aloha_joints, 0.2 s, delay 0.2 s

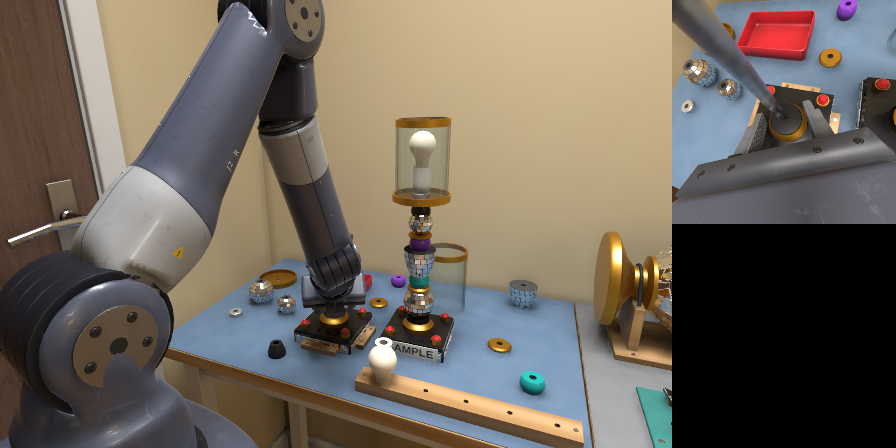R joints 11 48 112 119 32 25, 530 14 59, 61 35 -71, 50 -86 1, 55. Torso joints 461. Base. Camera -122 -348 458, 84 45 -29, 46 -89 -4
[0.190, 0.834, 1.950, 2.075, 0.553, 0.439, 0.50, 0.461, 0.000, 0.000, 0.000]

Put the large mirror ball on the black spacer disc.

[0.201, 0.710, 2.073, 2.044, 0.546, 0.456, 0.50, 0.461, 0.000, 0.000, 0.000]
